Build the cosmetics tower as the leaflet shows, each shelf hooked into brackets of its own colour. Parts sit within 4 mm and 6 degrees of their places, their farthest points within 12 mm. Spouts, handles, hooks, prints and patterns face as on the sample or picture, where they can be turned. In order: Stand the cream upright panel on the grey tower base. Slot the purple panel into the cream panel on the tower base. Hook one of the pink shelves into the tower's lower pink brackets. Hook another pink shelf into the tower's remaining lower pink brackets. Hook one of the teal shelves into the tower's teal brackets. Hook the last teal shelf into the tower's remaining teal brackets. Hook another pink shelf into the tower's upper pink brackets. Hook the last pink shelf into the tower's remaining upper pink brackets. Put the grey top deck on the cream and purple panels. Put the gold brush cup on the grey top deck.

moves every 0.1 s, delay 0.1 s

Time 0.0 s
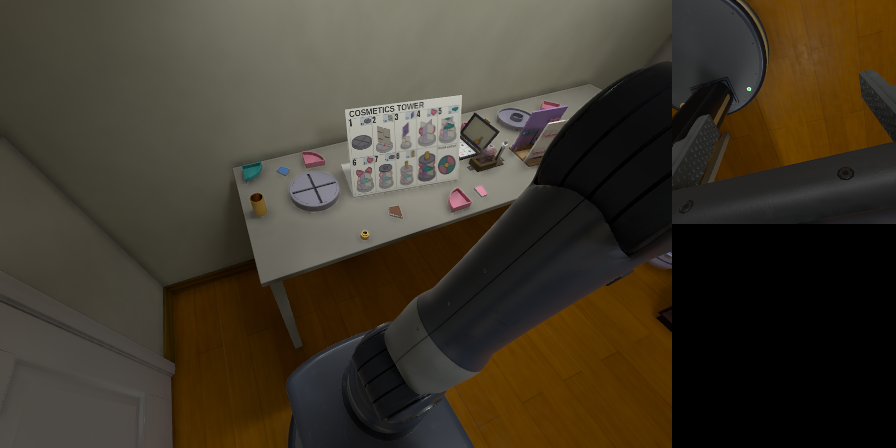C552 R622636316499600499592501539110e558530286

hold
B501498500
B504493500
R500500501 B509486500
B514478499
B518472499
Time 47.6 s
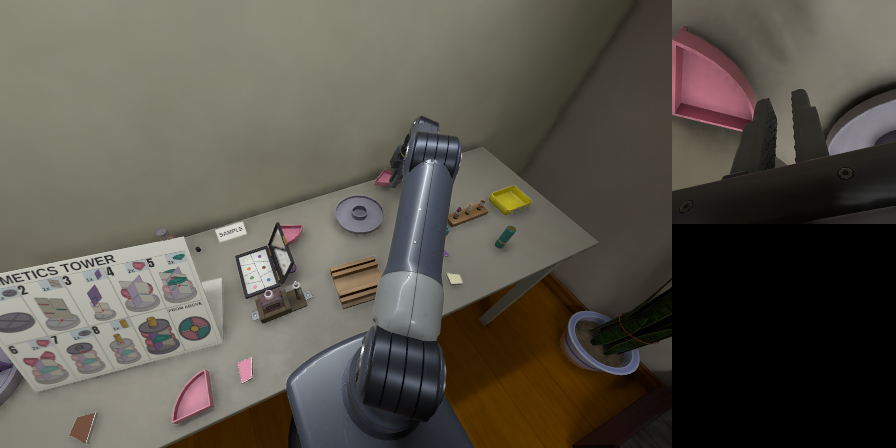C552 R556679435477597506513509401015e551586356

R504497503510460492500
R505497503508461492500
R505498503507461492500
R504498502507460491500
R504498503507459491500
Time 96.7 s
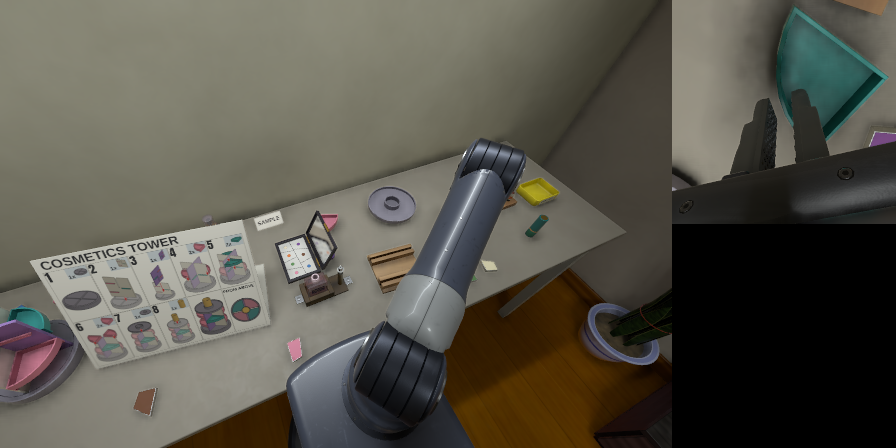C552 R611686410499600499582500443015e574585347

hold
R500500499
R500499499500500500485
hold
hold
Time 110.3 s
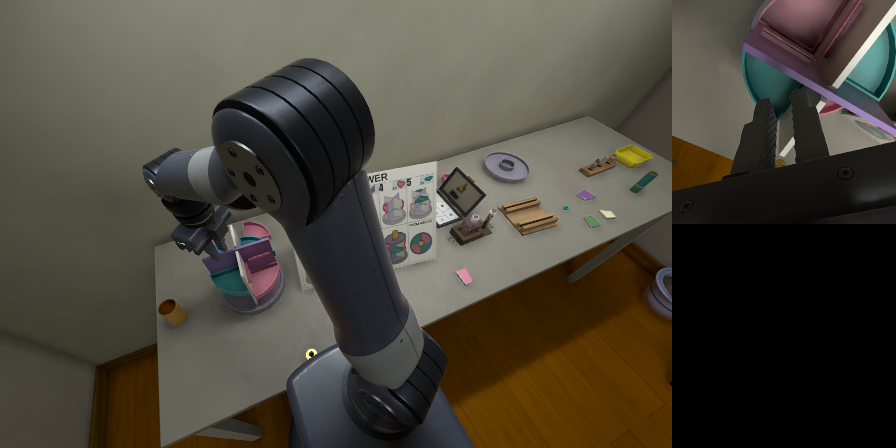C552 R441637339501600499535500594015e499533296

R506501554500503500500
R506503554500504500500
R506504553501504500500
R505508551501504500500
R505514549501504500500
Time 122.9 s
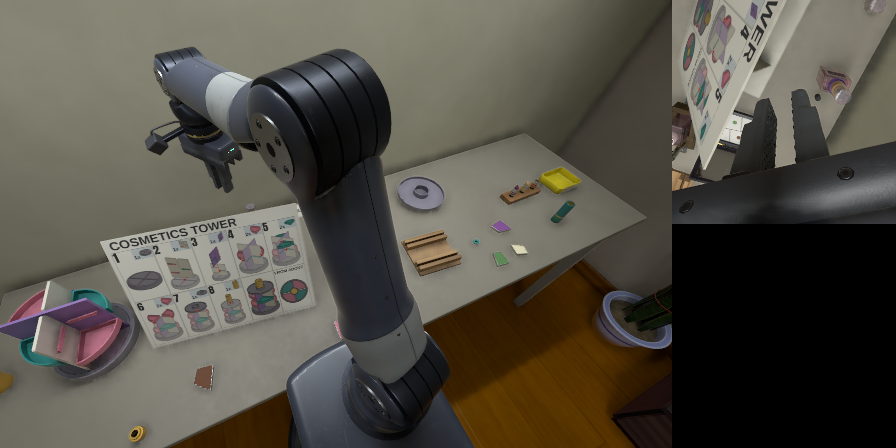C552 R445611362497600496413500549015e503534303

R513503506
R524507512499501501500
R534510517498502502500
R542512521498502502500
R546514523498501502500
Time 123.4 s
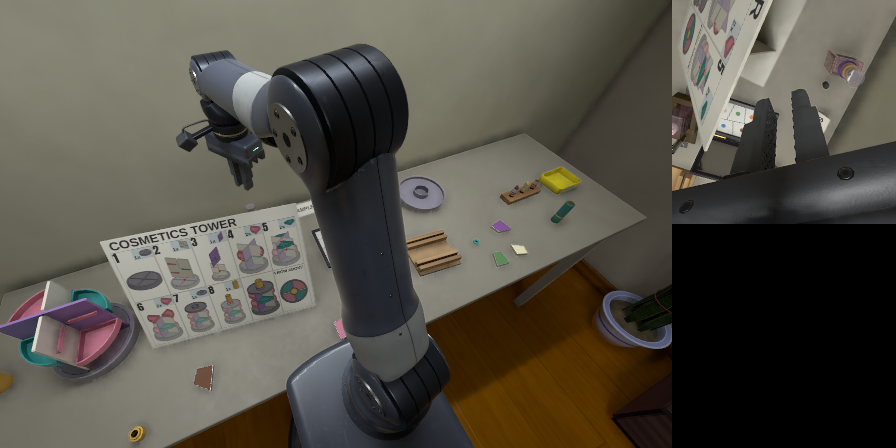C552 R457614368495600494414499551015e507533304

R546515523497501501500
R547515523497502501500
R547514524498502501500
R546514523498502501500
R547515523498502501500
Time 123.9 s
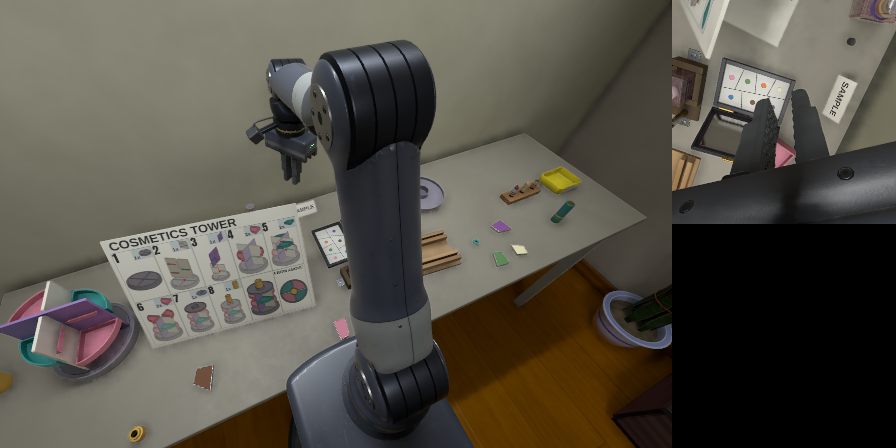C552 R482623381492599489415499553015e514534312

R547514524498501502500
R547514524498501502500
R546514523498502501500
R545515523498502501500
R546518523498502501500
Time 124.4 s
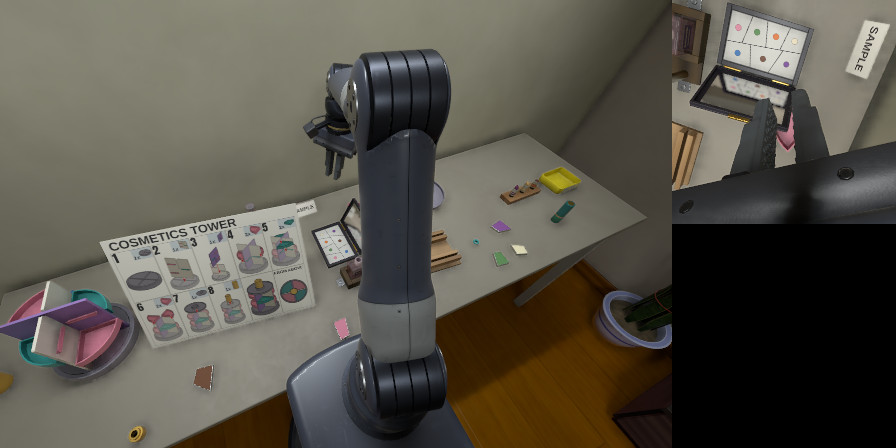C552 R509632395488598484417499556015e525541326

R543523522498502501500
R538528519497502501500
R532532516497501501500
R525535512498501501500
R517537508499501501500
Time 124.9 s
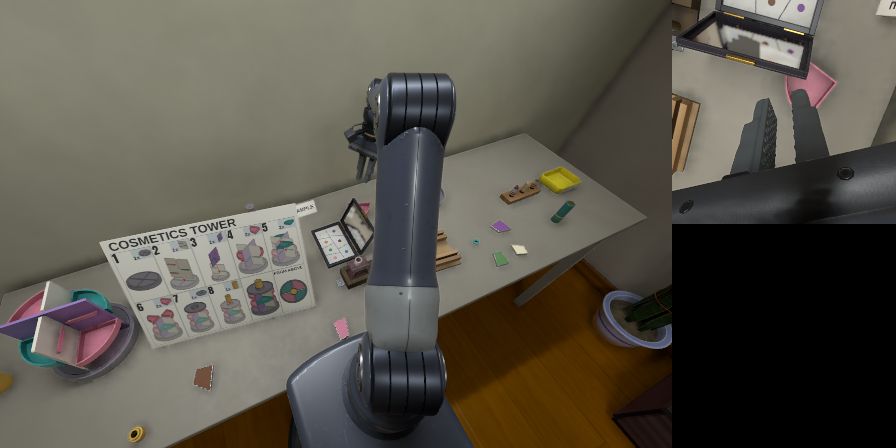C552 R527646404485597479419500559015e532551338

R512539505499501501500
R507539503499502501500
R503540501
R501540500499501500500
R500538500
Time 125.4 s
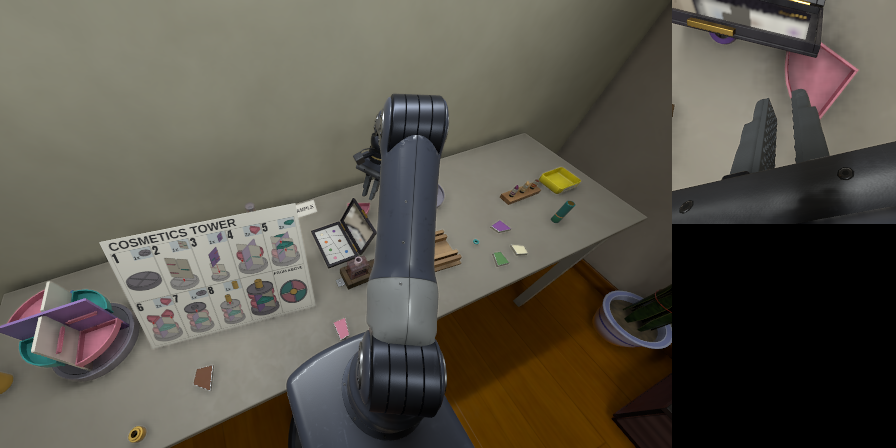C552 R532670407483596477420500561015e536566349

R500528500499501501500
R500517499
R501508499
hold
hold
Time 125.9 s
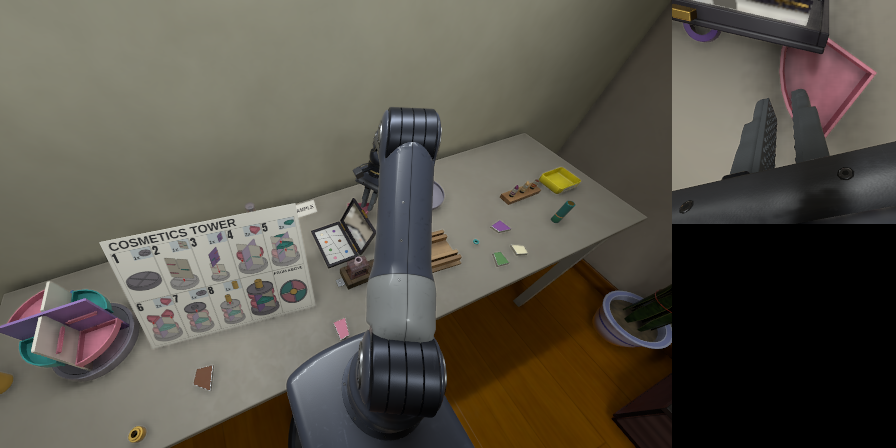C552 R532679407482595476421500561015e537572352

hold
hold
hold
R499499498
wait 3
R500504499
R500509499
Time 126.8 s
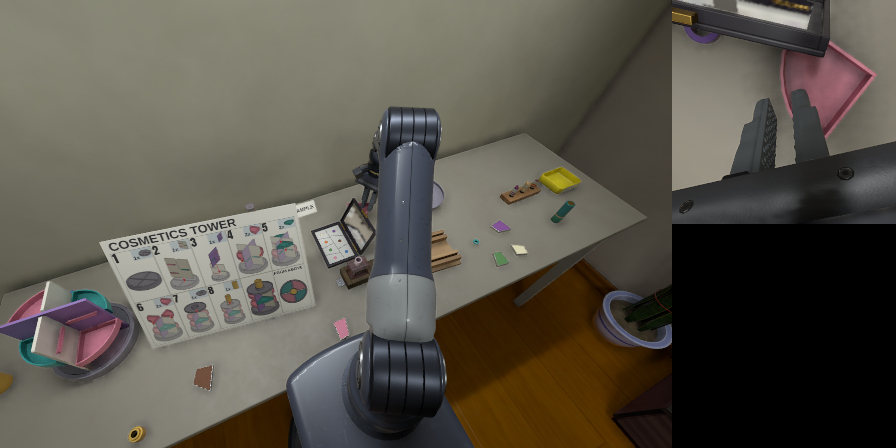C552 R531679406482595476421500561015e537572352

R500514499
R500515499
R500513499
R500509499
hold
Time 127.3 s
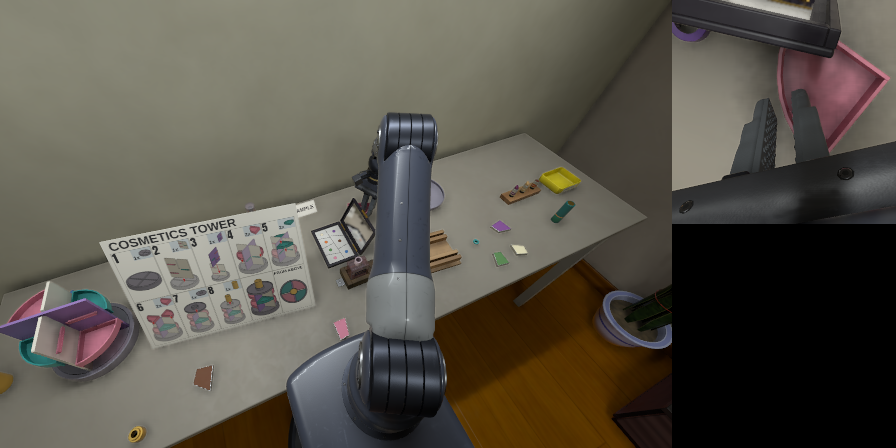C552 R531686406482595476421500561015e537575354

hold
R500499499500500499485
hold
hold
hold
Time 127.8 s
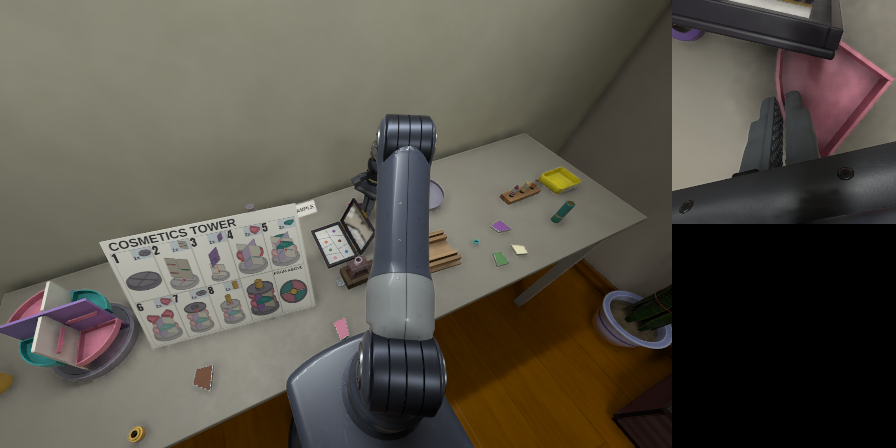C552 R531687406483595476421501561003e537576355

hold
hold
R505494501
R510487502
R516478504
R521470505
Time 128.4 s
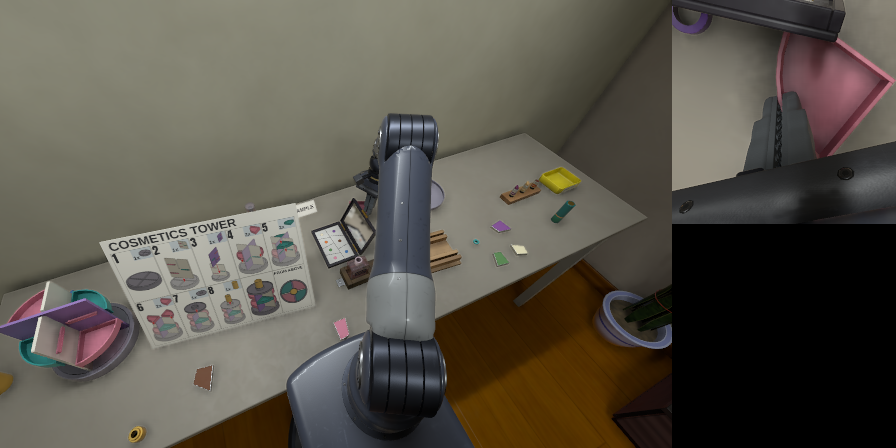C552 R534684407483595476421501561002e539574354

R524465506
R523464505500499500500
R515458503500496500500
R504454499500494500500
R491451493500494500500
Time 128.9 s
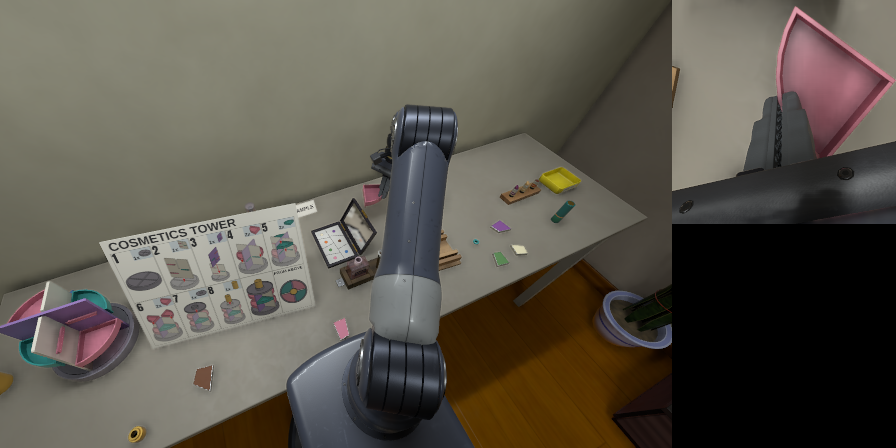C552 R544663410483595475419501558002e542566349

R481451488500494500500
R472455484500494500500
R466458482500495500500
R462463480500497500500
R459466478500498500500
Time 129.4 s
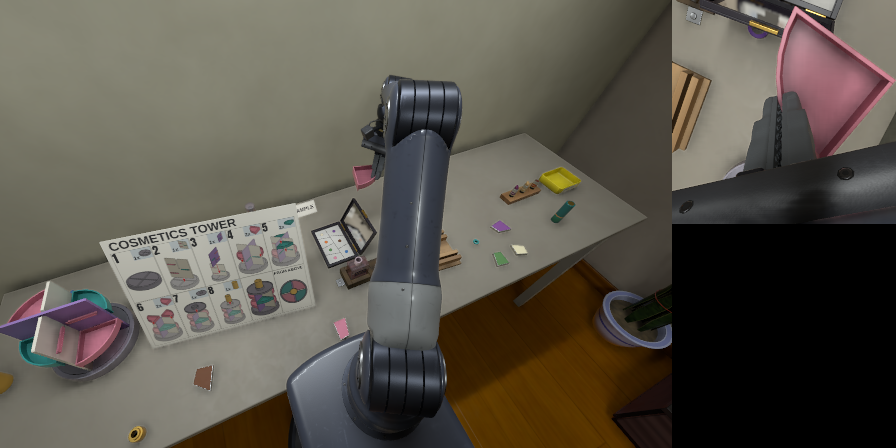C552 R531639403486596474413501550002e533551337

R458470477500498501500
R457472477
R457474475500499500500
R457476474500498500500
R456477472
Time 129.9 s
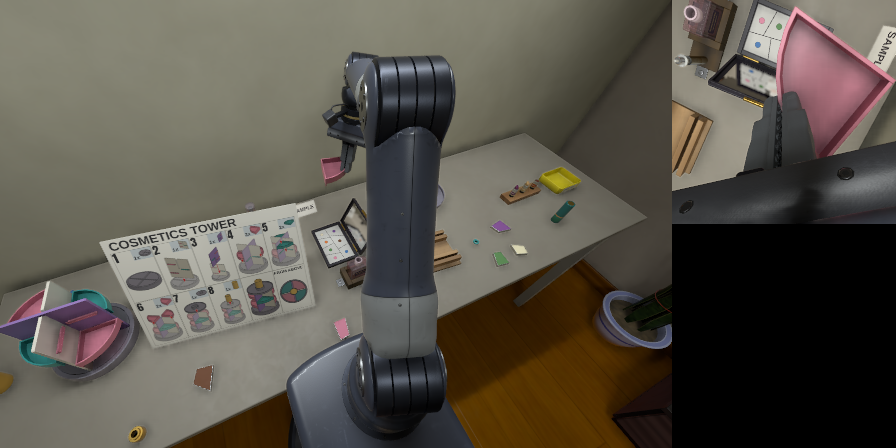C552 R508624391488596475412501547002e524540324

R456479470499499501500
R457482470499498501500
R457483469
R457486467500499500500
R456488466500499500500
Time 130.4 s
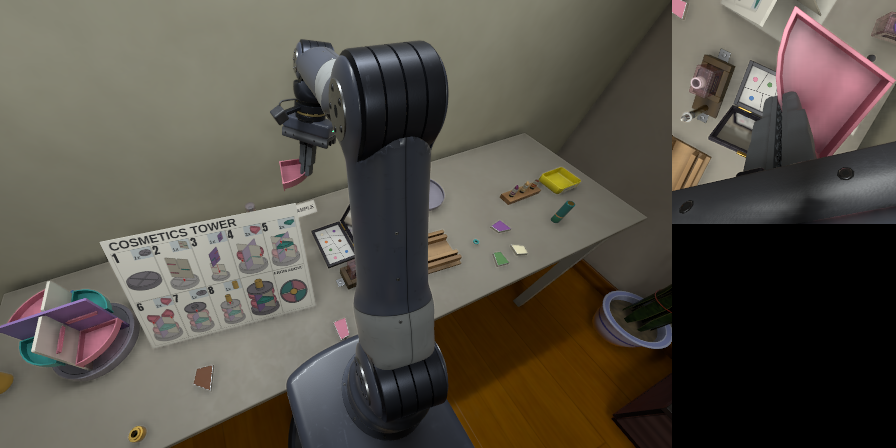C552 R486614377488596474411501545002e518535314

R457491466
R457492465500499501500
R457495464500498501500
R458497466
R457500466499498501500
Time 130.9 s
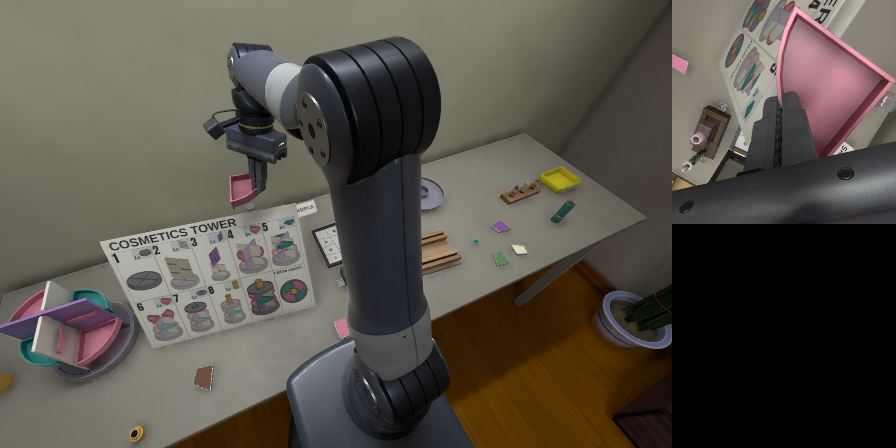C552 R460610356489596474409501542002e511531302

R456501465
R456503465500498500500
R457505465500498500500
R457507466499498501500
R458508467499498501500
